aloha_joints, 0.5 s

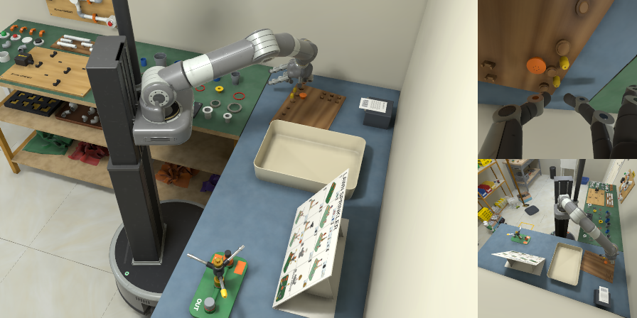R joints -6 67 44 76 -36 41 -141, 613 476 72, -2 46 -89, -99 11 8, 23, tips 0 -24 176, 30 122 159, 0 22 178, -30 123 158. Torso joints 827. Base. Camera 337 -1371 1413, 0 70 -71, 100 -1 0
[-0.110, 1.176, 0.764, 1.332, -0.622, 0.711, -2.460, 0.15, 0.000, -0.024, 0.176, 0.030, 0.122, 0.159, 0.000, 0.022, 0.178, -0.030, 0.123, 0.158, 0.827, 0.000, 0.000, 0.000]

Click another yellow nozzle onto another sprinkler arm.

[-0.114, 1.220, 0.760, 1.312, -0.632, 0.700, -2.486, 0.15, 0.000, -0.024, 0.176, 0.030, 0.125, 0.157, 0.000, 0.022, 0.178, -0.030, 0.125, 0.157, 0.827, 0.000, 0.000, 0.000]
